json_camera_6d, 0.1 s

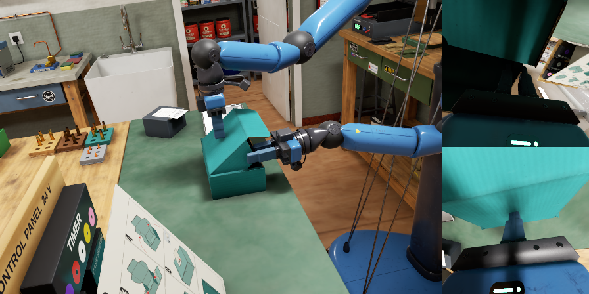R -4 -37 1059, 14 88 46, 13 44 -89, 0. L 76 21 989, -96 24 -12, 23 52 -82, 18. Base. Camera 1493, -11 -88 -46
{"right": {"position": [-0.004, -0.037, 1.059], "rotation": [0.981, -0.187, 0.049, 0.129, 0.444, -0.887], "gripper": 0.000}, "left": {"position": [0.076, 0.021, 0.989], "rotation": [0.131, 0.819, 0.559, 0.233, 0.523, -0.820], "gripper": 0.018}, "base": [0.000, 0.000, 0.000]}

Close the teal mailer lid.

{"right": {"position": [-0.003, -0.036, 1.060], "rotation": [0.981, -0.186, 0.048, 0.127, 0.442, -0.888], "gripper": 0.000}, "left": {"position": [0.090, 0.019, 0.986], "rotation": [0.162, 0.845, 0.510, 0.195, 0.479, -0.856], "gripper": 0.018}, "base": [0.000, 0.000, 0.000]}
